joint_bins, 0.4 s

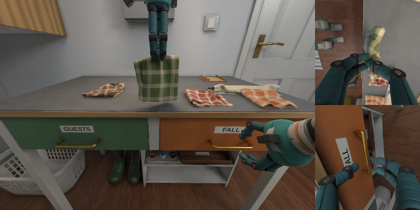R joints 81 77 -102 135 5 -67 -64, 438 -259 97, 64 -1 -77, -76 11 -64, 36, tips 0 -27 145, 12 26 147, -12 25 146. L joints 121 38 -77 82 -79 92 70, 522 -2 339, 1 0 -100, 100 -2 1, 0, tips 0 6 142, 12 -6 144, -12 -6 144. Torso joints 406. Base. Head 0 25. Camera 191 0 345, 91 0 -42, 0 -100 0

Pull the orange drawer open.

100 110 118 107 50 104 149 72 128 128 128 128 128 128 128 128 128 128 128 128 128 128 128 128 0 128 128 128 128 128 128 128 128 128 128 128 128 128 128 128
